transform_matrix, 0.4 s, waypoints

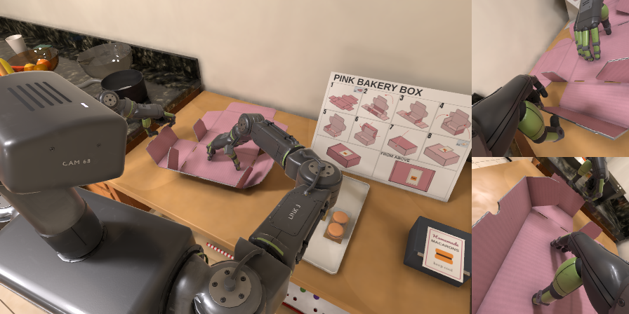R 532 53 15, 1 3 -100, 12 99 3, 96, tips 15 -11 123, 21 104 125, 3 108 125, -13 106 122, -28 104 102. L 557 305 69, 16 -15 -98, -70 68 -22, 25, tips 20 -20 105, 16 -78 107, 7 -44 74, -10 -40 66, -21 -39 60. Base. Camera -79 -308 714, 64 33 -69, 40 -92 -7
right matrix: -0.993 0.119 0.013 0.532 0.119 0.993 0.025 0.053 -0.009 0.027 -1.000 0.015; gripper: 0.096; thumb: 0.015 -0.011 0.123; index: 0.021 0.104 0.125; middle: 0.003 0.108 0.125; ring: -0.013 0.106 0.122; little: -0.028 0.104 0.102
left matrix: -0.692 -0.704 0.156 0.557 -0.721 0.675 -0.154 0.305 0.004 -0.219 -0.976 0.069; gripper: 0.025; thumb: 0.020 -0.020 0.105; index: 0.016 -0.078 0.107; middle: 0.007 -0.044 0.074; ring: -0.010 -0.040 0.066; little: -0.021 -0.039 0.060
base: 0.000 0.000 0.000

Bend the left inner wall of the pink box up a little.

right matrix: -0.995 0.101 -0.005 0.530 0.101 0.995 0.003 0.052 0.006 0.002 -1.000 -0.001; thumb: 0.018 -0.008 0.123; index: 0.021 0.106 0.125; middle: 0.005 0.109 0.126; ring: -0.013 0.107 0.122; little: -0.028 0.104 0.103
left matrix: -0.756 -0.637 0.152 0.559 -0.655 0.738 -0.163 0.316 -0.008 -0.223 -0.975 0.087; gripper: 0.029; thumb: 0.018 -0.016 0.107; middle: 0.007 -0.044 0.073; ring: -0.010 -0.040 0.065; little: -0.021 -0.039 0.059
